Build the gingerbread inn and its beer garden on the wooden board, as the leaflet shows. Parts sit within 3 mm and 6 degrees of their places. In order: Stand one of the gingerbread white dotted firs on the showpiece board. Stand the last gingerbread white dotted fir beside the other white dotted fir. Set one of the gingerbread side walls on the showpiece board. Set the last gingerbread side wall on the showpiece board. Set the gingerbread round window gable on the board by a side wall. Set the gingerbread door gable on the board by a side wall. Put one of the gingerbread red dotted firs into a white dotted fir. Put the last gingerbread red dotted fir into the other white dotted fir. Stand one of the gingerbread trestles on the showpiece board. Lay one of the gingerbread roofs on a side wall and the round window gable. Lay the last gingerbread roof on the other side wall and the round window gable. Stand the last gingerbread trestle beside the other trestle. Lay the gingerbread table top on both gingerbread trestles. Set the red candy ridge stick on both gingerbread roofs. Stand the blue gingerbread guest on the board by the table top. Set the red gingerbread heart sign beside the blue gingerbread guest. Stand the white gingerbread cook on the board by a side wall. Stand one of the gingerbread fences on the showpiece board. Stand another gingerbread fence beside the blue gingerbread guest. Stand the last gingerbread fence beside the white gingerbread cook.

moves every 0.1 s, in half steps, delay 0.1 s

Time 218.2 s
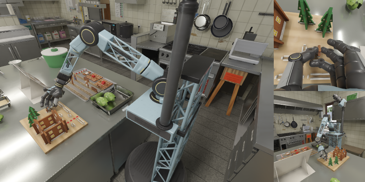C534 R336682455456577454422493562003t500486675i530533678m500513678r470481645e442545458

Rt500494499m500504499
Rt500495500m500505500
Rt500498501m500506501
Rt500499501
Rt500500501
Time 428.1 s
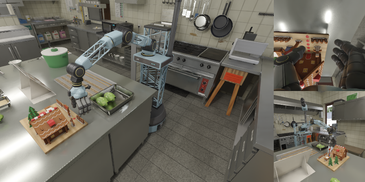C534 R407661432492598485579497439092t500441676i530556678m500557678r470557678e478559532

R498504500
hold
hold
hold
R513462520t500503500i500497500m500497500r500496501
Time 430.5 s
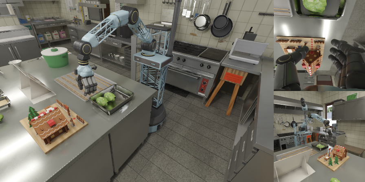C534 R417634448492599485579497439070t500453676i530545678m500546678r470545678e488530547

done
